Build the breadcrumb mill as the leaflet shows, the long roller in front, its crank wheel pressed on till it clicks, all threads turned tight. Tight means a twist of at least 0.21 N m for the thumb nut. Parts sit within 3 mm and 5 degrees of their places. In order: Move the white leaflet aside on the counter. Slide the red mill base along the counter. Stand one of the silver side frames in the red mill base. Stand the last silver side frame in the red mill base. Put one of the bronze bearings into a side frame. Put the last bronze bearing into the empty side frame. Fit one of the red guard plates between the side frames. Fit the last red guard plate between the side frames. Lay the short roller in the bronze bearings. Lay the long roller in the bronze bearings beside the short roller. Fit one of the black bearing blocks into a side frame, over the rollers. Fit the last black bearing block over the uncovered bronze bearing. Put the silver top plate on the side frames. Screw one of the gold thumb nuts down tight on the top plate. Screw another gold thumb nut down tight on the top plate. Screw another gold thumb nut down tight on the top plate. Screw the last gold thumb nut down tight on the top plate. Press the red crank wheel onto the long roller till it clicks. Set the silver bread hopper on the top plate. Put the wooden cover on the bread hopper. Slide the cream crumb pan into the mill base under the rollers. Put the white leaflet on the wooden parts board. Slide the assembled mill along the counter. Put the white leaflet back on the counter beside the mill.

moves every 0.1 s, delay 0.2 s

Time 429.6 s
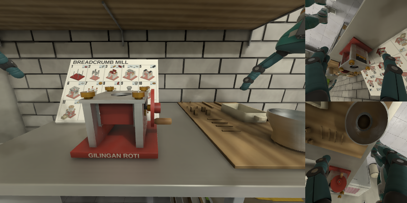C514 R577505310480598501548511413126t500427645i512572647m488572647e632439250 L437496292535591524444500583126t500575646i512426646m488426647e377450214 E480514

R522498498504468490500
R521498497503472491500
R518498498502478492500e501500495
R513499499501484494500
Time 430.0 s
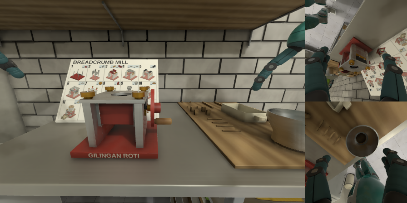C514 R586504309495600502583505444126t500427645i512572647m488572647e632438248 L437496292535591524444500583126t500575646i512426646m488426647e377450214 E480514

R508500499500490497500
R504500499
R502501500500499499500
hold
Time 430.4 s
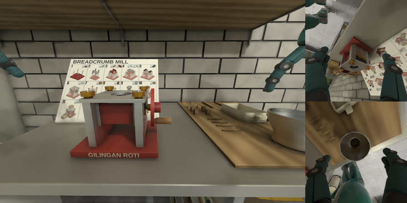C514 R590504308501600502591500459126t500427645i512572647m488572647e633438247 L437495292535591524443500583126t500575646i512426646m488426647e377450215 E480514

R500500500
hold
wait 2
R498508501499500501500
R497517502
